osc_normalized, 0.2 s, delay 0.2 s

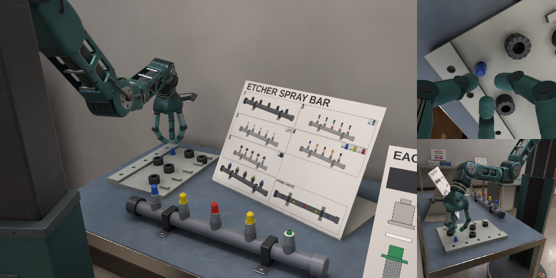R 607 -96 73, -1 0 -100, -99 -13 2, 22, tips 0 -19 152, 17 10 153, -17 10 152. Base. Camera -610 -416 556, 92 15 -37, 14 -99 -6

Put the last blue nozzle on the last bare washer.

[0.000, 0.005, -0.004, 0.000, 0.000, 0.000, 0.70, 0.000, 0.000, 0.000, 0.000, 0.000, 0.000, 0.000, 0.000, 0.000, 0.000, 0.000, 0.000]
